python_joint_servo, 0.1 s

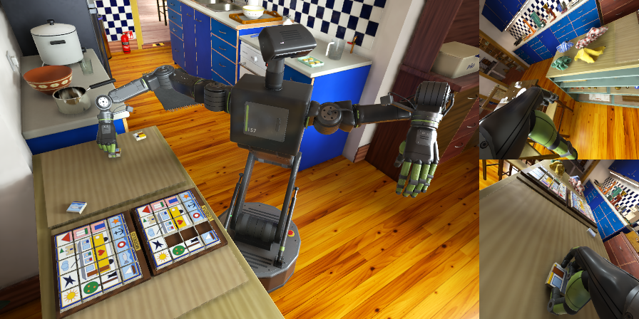R joints 94 115 -106 79 129 -67 -81, 221 -630 14, 1 0 -100, 84 54 0, 26, tips 17 18 107, 16 76 108, 6 44 66, -10 40 59, -21 40 53. L joints 51 108 -15 115 106 -83 19, 325 429 312, 0 0 -100, -100 0 0, 96, tips 15 12 123, 21 -106 124, 4 -106 125, -13 -107 122, -28 -104 102. Torso joints 329. Base. Camera 1016 185 813, -75 -23 -62, -32 95 4
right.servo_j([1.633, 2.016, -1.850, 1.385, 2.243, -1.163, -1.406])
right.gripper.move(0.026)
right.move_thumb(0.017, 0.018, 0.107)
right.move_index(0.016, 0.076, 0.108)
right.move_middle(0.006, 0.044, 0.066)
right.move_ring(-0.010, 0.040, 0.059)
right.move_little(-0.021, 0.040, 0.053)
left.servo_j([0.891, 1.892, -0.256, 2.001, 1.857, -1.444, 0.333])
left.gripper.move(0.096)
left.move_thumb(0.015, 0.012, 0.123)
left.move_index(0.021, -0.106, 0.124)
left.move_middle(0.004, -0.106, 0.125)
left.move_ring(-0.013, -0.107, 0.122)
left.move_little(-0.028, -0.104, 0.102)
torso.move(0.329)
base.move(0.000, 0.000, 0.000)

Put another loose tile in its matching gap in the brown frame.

right.servo_j([1.611, 2.026, -1.785, 1.432, 2.222, -1.182, -1.355])
right.gripper.move(0.012)
right.move_thumb(0.018, 0.031, 0.104)
right.move_index(0.018, 0.064, 0.104)
right.move_middle(0.006, 0.044, 0.064)
right.move_ring(-0.010, 0.041, 0.058)
right.move_little(-0.021, 0.041, 0.052)
left.servo_j([0.891, 1.893, -0.257, 2.001, 1.857, -1.444, 0.333])
